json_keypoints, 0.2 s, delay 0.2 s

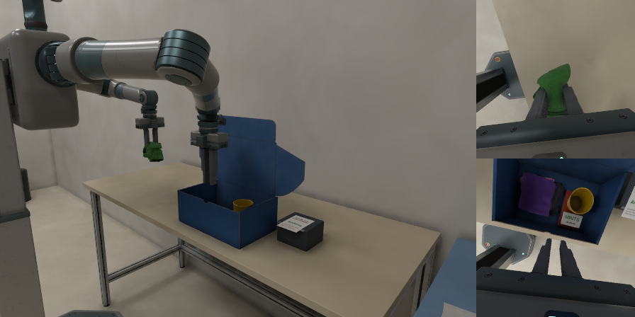R 417 -441 212, 0 0 -100, 15 -99 0, 20. L 507 122 212, 0 0 -100, 100 1 0, 28. Base. Camera -225 -1258 528, 67 71 -23, 73 -69 0
{"right": {"points": [416.8, -441.3, 331.7, 414.2, -421.7, 211.6, 420.0, -461.1, 211.7]}, "left": {"points": [507.4, 122.4, 332.0, 531.0, 122.6, 211.9, 482.8, 122.3, 212.1]}, "base": [0.0, 0.0, 0.000]}

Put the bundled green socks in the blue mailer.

{"right": {"points": [416.5, -441.0, 331.9, 413.9, -421.5, 211.8, 419.7, -460.8, 211.9]}, "left": {"points": [507.2, 122.8, 332.1, 530.4, 122.9, 212.0, 482.9, 122.6, 212.2]}, "base": [-10.8, -15.0, 0.008]}
